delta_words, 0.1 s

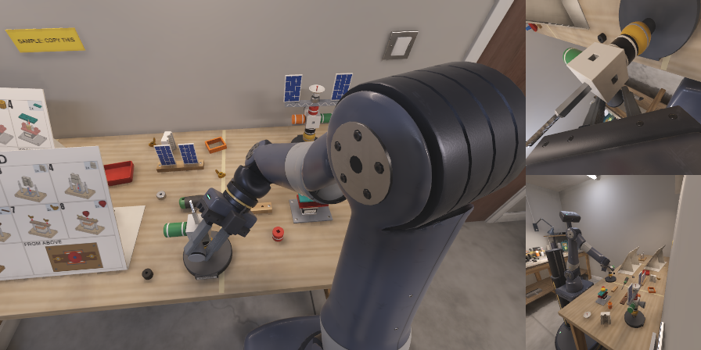R -128 479 239, -61 58 -55, 65 75 6, 32. Base. Head -5 47. Camera 1510, 0 73 68, 100 0 0

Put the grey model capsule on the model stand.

R left 1 away 9 tipaway 0 close 32 B500500500 E500500
